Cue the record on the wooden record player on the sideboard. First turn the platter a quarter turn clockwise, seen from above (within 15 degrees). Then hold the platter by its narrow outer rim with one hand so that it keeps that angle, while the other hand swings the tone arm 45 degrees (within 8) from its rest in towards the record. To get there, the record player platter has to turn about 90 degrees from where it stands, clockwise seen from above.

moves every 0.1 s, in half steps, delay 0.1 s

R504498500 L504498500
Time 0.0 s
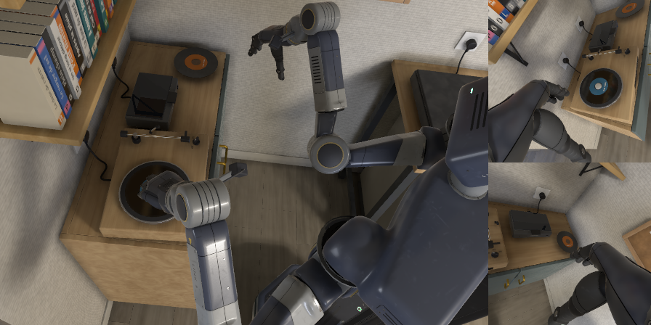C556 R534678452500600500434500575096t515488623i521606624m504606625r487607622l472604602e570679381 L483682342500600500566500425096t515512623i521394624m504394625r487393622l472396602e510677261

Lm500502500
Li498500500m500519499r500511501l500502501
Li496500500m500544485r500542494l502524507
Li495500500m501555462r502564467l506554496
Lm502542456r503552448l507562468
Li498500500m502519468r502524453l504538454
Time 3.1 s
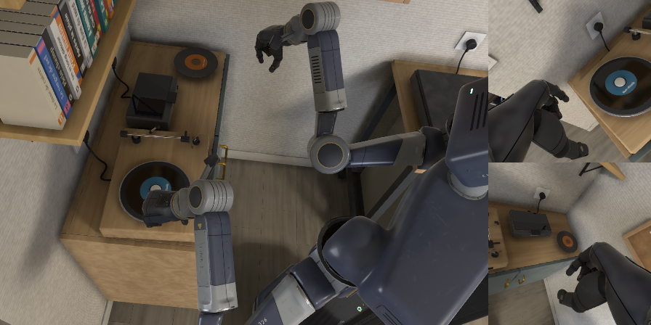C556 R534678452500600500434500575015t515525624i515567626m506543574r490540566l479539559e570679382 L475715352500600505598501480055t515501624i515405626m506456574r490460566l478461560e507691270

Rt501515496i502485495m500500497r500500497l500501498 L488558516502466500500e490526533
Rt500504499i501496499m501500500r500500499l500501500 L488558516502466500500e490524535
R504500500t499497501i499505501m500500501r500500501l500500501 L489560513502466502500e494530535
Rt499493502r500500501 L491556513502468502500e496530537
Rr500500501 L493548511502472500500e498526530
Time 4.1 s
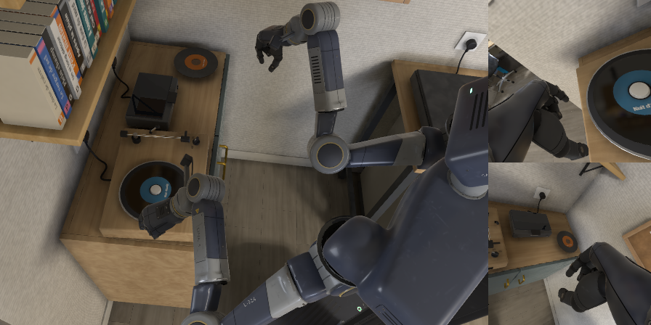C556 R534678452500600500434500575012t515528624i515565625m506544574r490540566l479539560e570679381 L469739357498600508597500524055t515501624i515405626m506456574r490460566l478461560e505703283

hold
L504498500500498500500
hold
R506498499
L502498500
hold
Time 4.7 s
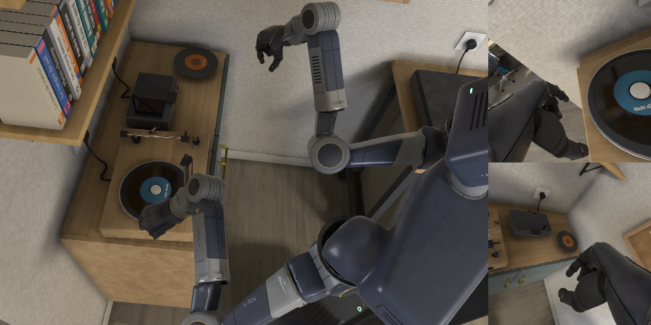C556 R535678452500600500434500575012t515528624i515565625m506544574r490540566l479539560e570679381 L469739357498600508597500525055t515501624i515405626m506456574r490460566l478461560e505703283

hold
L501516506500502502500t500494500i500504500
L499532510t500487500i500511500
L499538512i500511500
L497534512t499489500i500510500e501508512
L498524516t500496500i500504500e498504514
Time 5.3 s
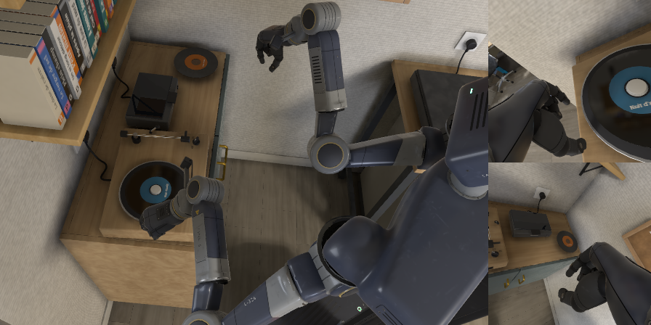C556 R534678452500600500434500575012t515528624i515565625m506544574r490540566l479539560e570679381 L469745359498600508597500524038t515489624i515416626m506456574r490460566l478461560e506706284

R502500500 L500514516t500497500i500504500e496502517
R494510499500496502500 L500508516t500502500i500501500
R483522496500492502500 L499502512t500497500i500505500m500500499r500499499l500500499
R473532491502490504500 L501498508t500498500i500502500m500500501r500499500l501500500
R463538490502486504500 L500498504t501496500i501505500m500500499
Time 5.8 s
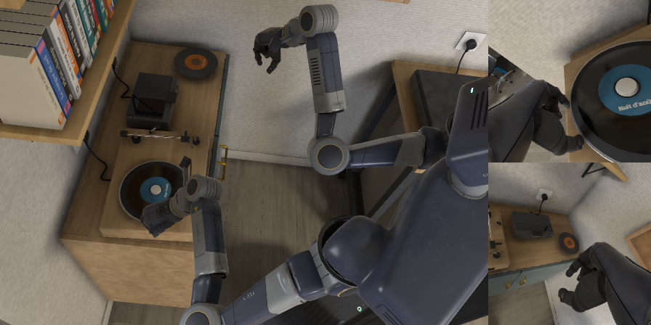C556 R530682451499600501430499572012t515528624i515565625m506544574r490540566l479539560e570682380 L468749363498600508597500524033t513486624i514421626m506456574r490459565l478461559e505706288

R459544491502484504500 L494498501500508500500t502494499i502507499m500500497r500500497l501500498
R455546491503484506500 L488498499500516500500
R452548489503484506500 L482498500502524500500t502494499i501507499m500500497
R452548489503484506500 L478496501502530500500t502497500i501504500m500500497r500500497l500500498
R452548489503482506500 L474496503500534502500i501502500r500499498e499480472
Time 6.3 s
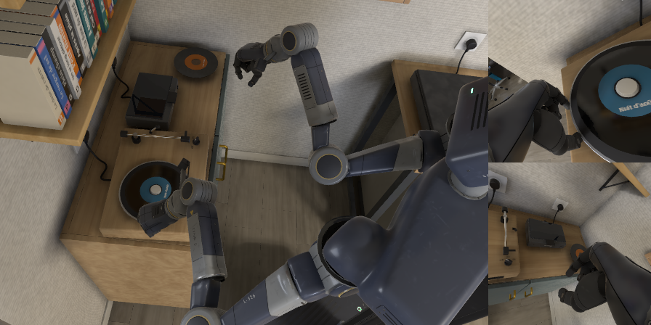C556 R517695448495600503420494560012t515528624i515565625m506544574r490540566l479539560e572689378 L463749362499600508600500509027t513482624i514424625m506456570r490460562l479461557e506704283

R452548489503482506500 L472498505500536502500t502499500i501501500l500499499e497478474
R454546489503484506500e505514495 L471498507502538500500i501501500m500500501e499480478
R454548489503484506500 L473498509502540500500t502500500i501501500r500500501l500500501e500480482
R452548489503482506500 L473498511502538500500i501500500m500500502r500501502
R455550491503482506500 L473498513502538500500t502501501m500500502
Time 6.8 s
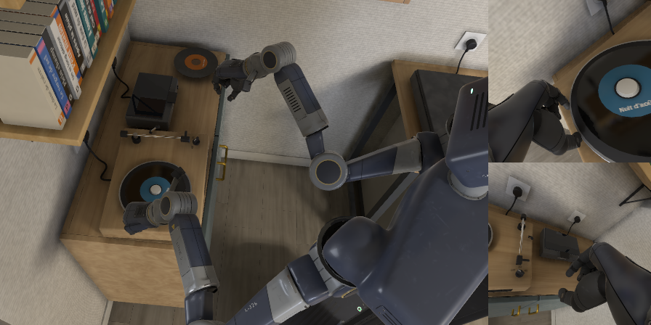C556 R503708445490599504412490546012t515528624i515565625m506544574r490540566l479539560e574694378 L454749363502600508597500475027t513482624i514423625m506456570r490459562l479460556e505698277

R457550491503484508500 L474498517502538500500r500500502l500500501
R457550491503484508500 L476496517502538500500
R457550491503484506500 L478496519502538500500m500500501
R459552491503484506500 L478496523502538500500l501500501e484480514
R461554490503482506500 L479496525502538502500e480478520
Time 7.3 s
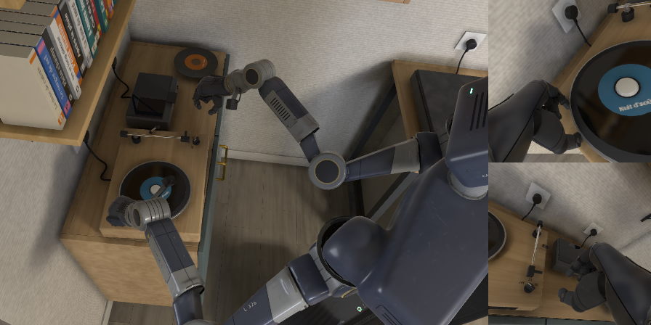C556 R489723442485599504406484531012t515528624i515565625m506544574r490540566l479539560e575697382 L446749367505600507582500443028t513483624i514423625m506457572r490459564l479461558e502693278

R463554492503482506500 L481496526502538502500e483488526
R469550492503484506500 L483496526500538500500
R475544493503488506500 L485496528500538500500
R481536494500490504500 L487496530502538500500m500500501
R485532496500492504500 L490498531502538500500
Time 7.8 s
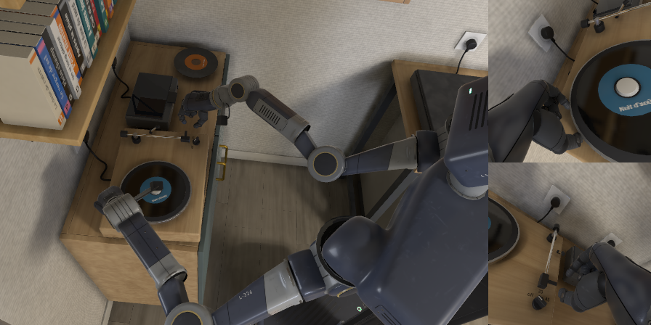C556 R481735440481598503404481518012t515528624i515565625m506544574r490540566l479539560e576698388 L440749372507600505561500421028t514483624i514423625m506457572r490459564l479461558e498692287

R494526499500494504500 L490496531502538500500r500500501
R502526500 L494496531502538500500
R504520500 L498496530502534500500
R506516499 L501496526500528500500
R506508499 L504496520500520500500
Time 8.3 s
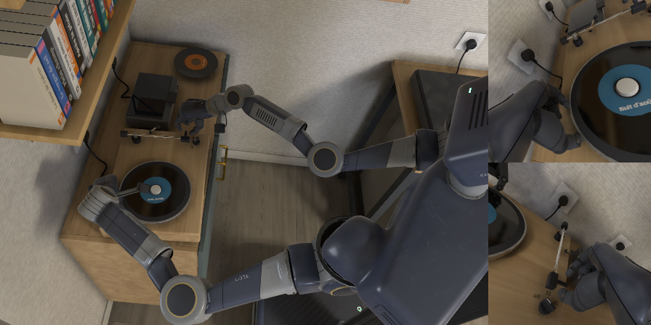C556 R479743440479598503403479515012t515528624i515565625m506544574r490540566l479539560e577699390 L436749380508600503533500406029t514483624i514423625m506457573r490459565l479461558e495692301

R504504500 L506496513502514500500
hold
L509496505500504500500
hold
hold
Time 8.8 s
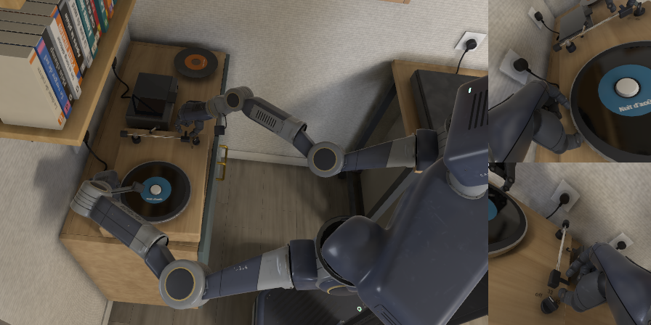C556 R479744440479598503403479515012t515528624i515565625m506544574r490540566l479539560e577699390 L436749382508600502525500403029t513483624i514423625m506457573r490459565l479461558e494692305

L510496501
hold
R506498497
R508496497
hold
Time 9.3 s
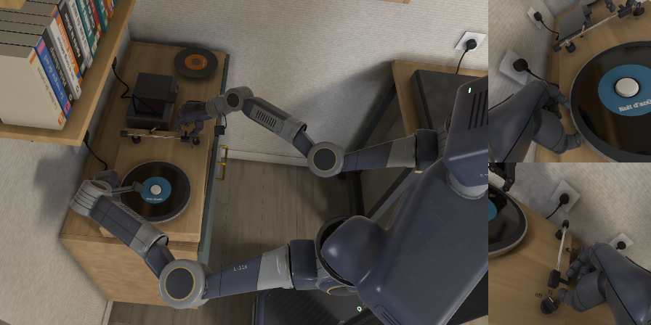C556 R479744439479598503403479515012t515528624i515565625m506544574r490540566l479539560e577700390 L436749382508600502525500403029t513483624i514423625m506457573r490459565l479461558e494692305

hold
hold
R504502502t500504500i500497500
R504504502502502500500t500505500i500496500
hold
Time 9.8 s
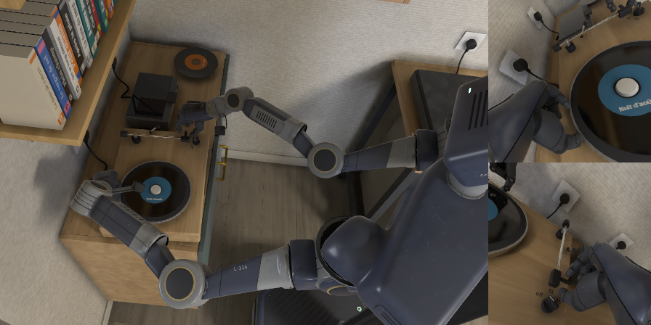C556 R479744440479598503403479515008t515531624i515563625m506544574r490540566l479539560e577700390 L436749382508600502525500403029t513483624i514423625m506457573r490459565l479461558e494692305

R504498498500500500500t500504500i500496500
Rt500504500i500496500
Ri500496500
Rt500504500i500496500
Rt500504500i500496500
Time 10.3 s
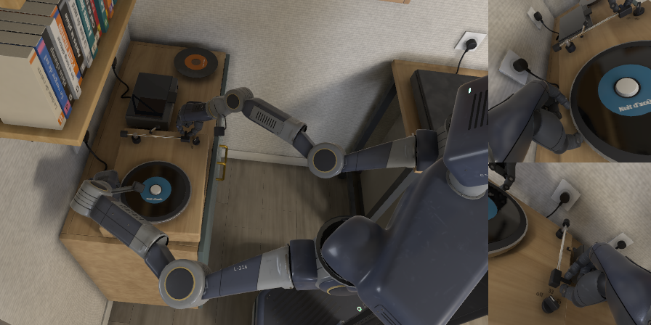C556 R479745440480598503403479515000t515536624i516558625m506543574r490540566l479539560e577700390 L436749382508600502525500403029t513483624i514423625m506457573r490459565l479461558e494692305

R506494497500502500500t500504500i501495500
R505492491500504500500t500502499i500497499m500500499r500500499
R505494477500508500500t501503498i501496498m500500497r500500497l500501498e501504472
R506496463500514500500t501506498i501493498l501500497e503510453
R502496451500520500500m500500497r500500497
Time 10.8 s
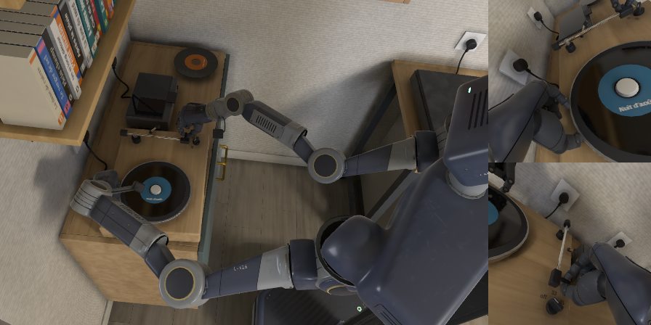C556 R479744434480598505405479523000t515537624i516556626m506544572r490540564l479539557e577701383 L436749382508600502525500403029t513483624i514423625m506457573r490459565l479461558e494692305

R499496444500524500500i501494499m500500497r500500497l500500498
R495498442500526500500
R489498443500526500500
R485498443500526500500
R482498446500524500500
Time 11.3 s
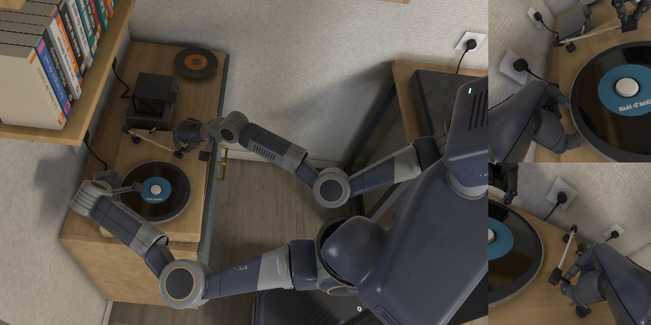C556 R476744420482598509412480543000t516537624i516556626m506544569r490540561l478540556e579704370 L436749382508600502525500403029t513483624i514423625m506457573r490459565l479461558e494692305

R481496454502522500500
R481496462500520500500
R487496471500516500500
R492498483500510502500
R497502492
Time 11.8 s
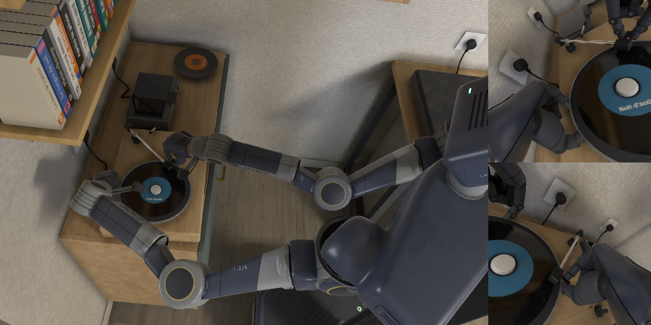C556 R471744411483598513420479557000t516537624i516556626m506544569r490540561l478540556e578700369 L436749382508600502525500403029t513483624i514423625m506457573r490459565l479461558e494692305

R502504498
R504502500t498505499i501494498m500500499r500501499l501501499
hold
hold
hold
R506496499t500503499i500498499 L496494498t502503501i501498501
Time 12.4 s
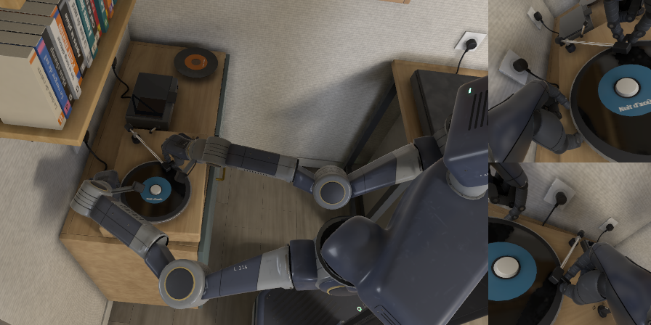C556 R470745411483598513421479557000t515538625i516555626m506544568r490541561l479541555e577700370 L436749382508600502525500403029t513483624i514423625m506457573r490459565l479461558e494692305

R506492499t501500500i500500501 L483492496t501514501i500488501l500500501
R506486499t500498500i500501500 L477478495t500525500i500477500m500500501r500501501
R504478500t500496500i500502499 L481466494t500525498i500476498
R504466500t500495500i500503499 L497458492i501484497m500500501e495476495
R506456497t500492499i499509498m500500502r500500501l500499501 L515454490e497480472
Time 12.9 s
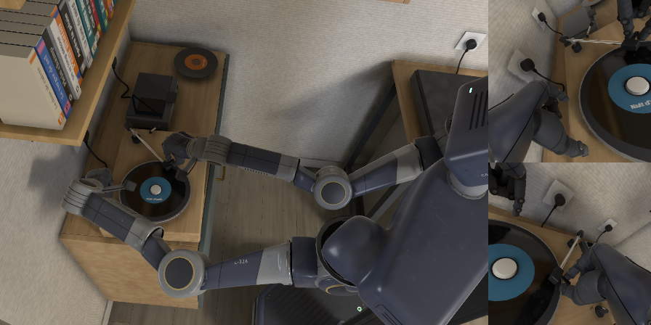C556 R471741411483598512421479557001t516535625i516557627m506544568r490541561l479541555e577699369 L431744381509600503524500403066t515508624i515398625m506457574r490460566l479461559e493687308

R514452496t500486500i499517499m500499503r500499503l500499502 L524450485e498484462
R522452495t499480500i499522500m500499503l500498503 L530450484
R532452494t500475500i500525500m500500502r500499503e504496469 L534450484
R540450493t500473500i500525500m500501503r500500502l500500502 L536452482
R549452492t500475499i500523499r500500502 L540454479
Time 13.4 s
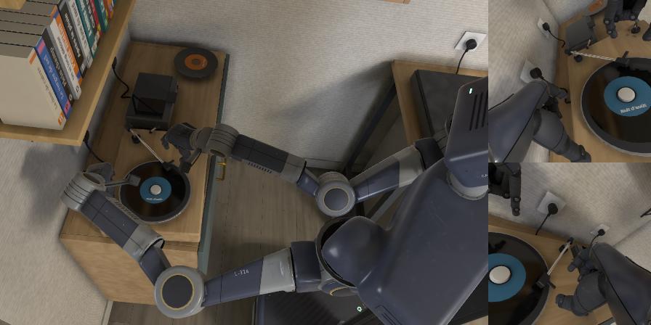C556 R475729409483598512421479557039t515510625i515585626m506543572r490540564l479538558e579699361 L438731377508600502524500403071t515512623i515396624m506457574r490460566l479461559e493683295

R555456492t500483498i500516498 L540456479
R553462490t500491498m500500501r500500501l501500501 L536462482
R547470490i500503499 L532468484
R538478494 L527474489
R526482497 L519480492e502488486
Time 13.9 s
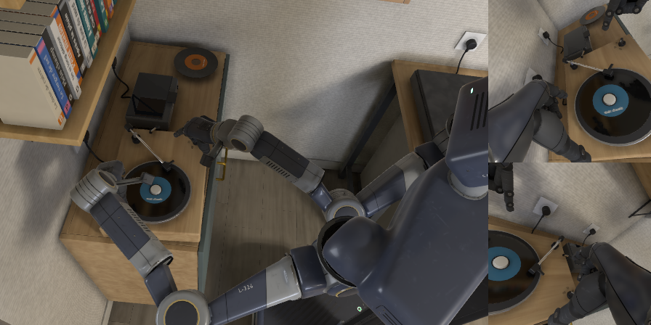C556 R488719407483598513421478557072t515488623i515605624m506544574r490540566l479539559e584703353 L447721372508600502524500403071t515512623i515396624m506457574r490460566l479461559e496681286

R514488498 L512488497
hold
hold
hold
hold
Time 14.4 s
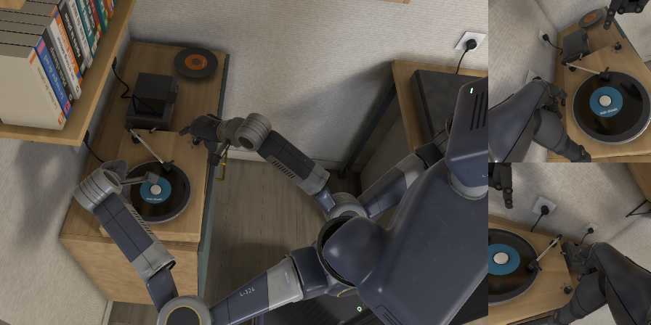C556 R490717407483598513421479557072t515488623i515606624m506544574r490540566l479539560e584703353 L448719371509600502524500403071t515512623i515396624m506457574r490460566l479461559e496680285

hold
L506496499
R502498502
L504496500
hold
hold
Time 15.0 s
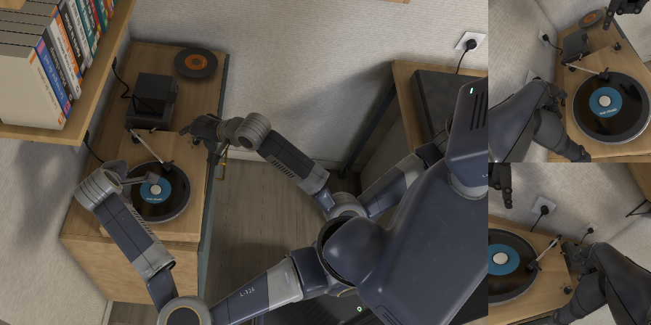C556 R490717407483598513421479557072t515488623i515606624m506544574r490540566l479539560e584703353 L449719371509600502524500403071t515512623i515396624m506457574r490460566l479461559e496680284

hold
hold
hold
hold
hold
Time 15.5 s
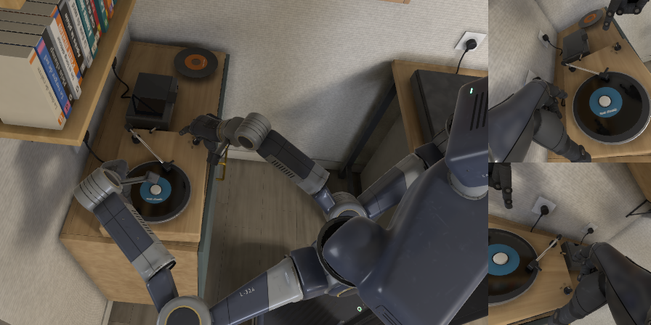C556 R490717407483598513421479557072t515488623i515606624m506544574r490540566l479539560e584703353 L449719371509600502524500403071t515512623i515396624m506457574r490460566l479461559e496680285

hold
hold
hold
hold
hold
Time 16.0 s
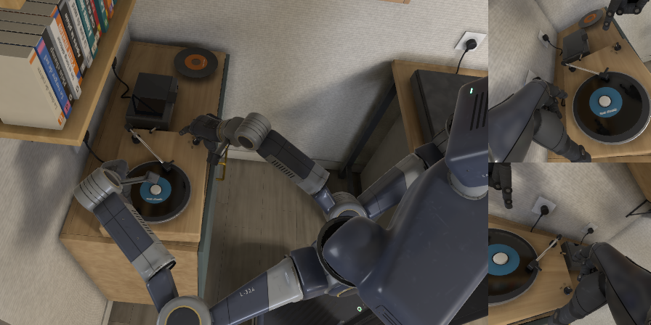C556 R490717407483598513421479557072t515488623i515606624m506544574r490540566l479539560e584703353 L449719371509600502524500403071t515512623i515396624m506457574r490460566l479461559e496680285

done
